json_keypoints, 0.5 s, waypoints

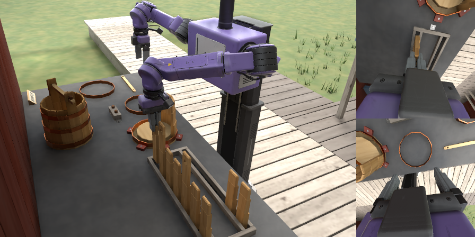R 330 -249 1053, 0 0 -100, -16 -99 0, 94. L 536 204 993, -1 0 -100, -99 15 1, 8. Base. Camera 1002 1007 1595, -49 -70 -52, -82 57 1
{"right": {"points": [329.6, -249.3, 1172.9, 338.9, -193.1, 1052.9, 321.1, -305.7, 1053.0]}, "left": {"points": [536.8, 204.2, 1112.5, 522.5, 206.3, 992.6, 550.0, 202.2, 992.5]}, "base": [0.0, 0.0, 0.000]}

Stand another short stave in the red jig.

{"right": {"points": [329.5, -249.4, 1172.9, 338.8, -193.2, 1052.9, 321.1, -305.8, 1052.9]}, "left": {"points": [515.4, 134.5, 1146.1, 505.7, 130.8, 1026.1, 524.3, 138.0, 1026.1]}, "base": [0.1, 0.0, -0.001]}
